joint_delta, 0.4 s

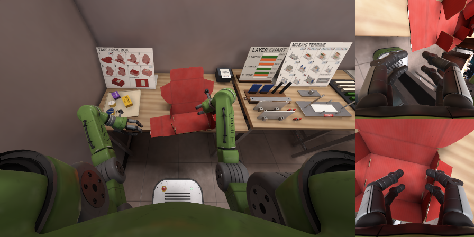R joints 0 -26 73 69 44 -109 104, 558 -163 121, 45 15 -88, 38 -92 4, 46, tips 19 -31 147, 18 32 147, -18 32 147, -18 -31 146. L joints 32 -27 87 36 101 -149 134, 426 238 85, 4 -67 -74, 5 -74 67, 30, tips 18 23 147, 18 -23 146, -18 -23 146, -18 23 147. Torso joints 691. Base. Head 0 57. Camera 102 0 724, 54 0 -84, 0 -100 0

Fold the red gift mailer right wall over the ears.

R552451386615393788458499t500500500i500500500m500500500r500499500 L499496521483497502498500t500499499i500500500m500500500r500501499 T495 B500500500
